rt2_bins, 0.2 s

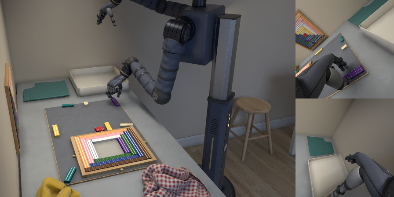R 622 4 430, 0 0 -100, 100 0 0, 96, tips 15 -12 123, 21 106 124, 4 106 125, -13 107 122, -28 104 102. L 466 169 53, 0 0 -100, -65 -76 0, 26, tips 15 -26 124, 24 -67 125, 6 -68 125, -10 -40 66, -21 -39 60. Base. Camera -517 1609 804, 43 -81 -40, -88 -47 1

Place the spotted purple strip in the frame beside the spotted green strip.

0 128 128 128 128 128 128 0 128 128 128 128 128 128 128 128 128 128 128 128 128 128 128 127 127 119 128 128 128 185 128 128 128 128 128 128 128 128 128 128 128 128 128 128 128 128 128 128
